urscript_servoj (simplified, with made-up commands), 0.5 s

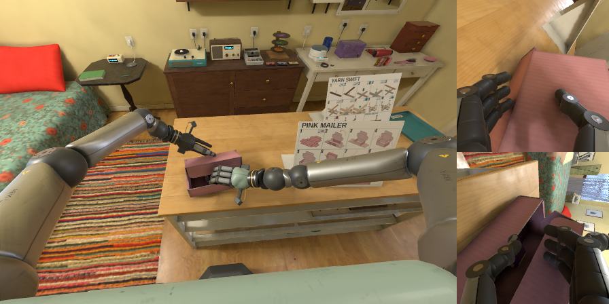R joints 74 47 -120 115 7 -7 53, 478 8 931, 33 82 -47, 0 50 87, 34, tips 0 -27 145, 23 25 146, 0 25 146, -23 23 146. L joints 68 26 -81 54 -57 36 156, 629 41 928, -7 -81 -58, -77 -32 55, 67, tips 0 43 145, 23 -42 147, 0 -42 147, -23 -37 146. Torso joints 804. Base. Head -5 50. Camera 129 -6 1527, 63 -5 -77, -8 -100 0
right: servoj([1.2902, 0.8269, -2.0938, 1.9994, 0.1298, -0.1232, 0.9291])
right: rq_move(186)
right: set_thumb([0.000, -0.027, 0.145])
right: set_index([0.023, 0.025, 0.146])
right: set_middle([0.000, 0.025, 0.146])
right: set_ring([-0.023, 0.023, 0.146])
left: servoj([1.1848, 0.4563, -1.4137, 0.9457, -1.0001, 0.6314, 2.7251])
left: rq_move(119)
left: set_thumb([0.000, 0.043, 0.145])
left: set_index([0.023, -0.042, 0.147])
left: set_middle([0.000, -0.042, 0.147])
left: set_ring([-0.023, -0.037, 0.146])
set_torso([0.804])
set_base([0.000, 0.000, 0.0000])
set_head([-0.0809, 0.8808])

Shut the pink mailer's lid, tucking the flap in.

right: servoj([1.2809, 0.8121, -2.0890, 1.9682, 0.0525, -0.0846, 1.0371])
right: rq_move(185)
right: set_index([0.023, 0.025, 0.147])
right: set_ring([-0.023, 0.027, 0.147])
left: servoj([1.1695, 0.4334, -1.4311, 0.9015, -0.9865, 0.6436, 2.7014])
left: rq_move(117)
left: set_thumb([0.000, 0.044, 0.146])
left: set_ring([-0.023, -0.041, 0.146])
set_base([0.000, 0.000, 0.0003])
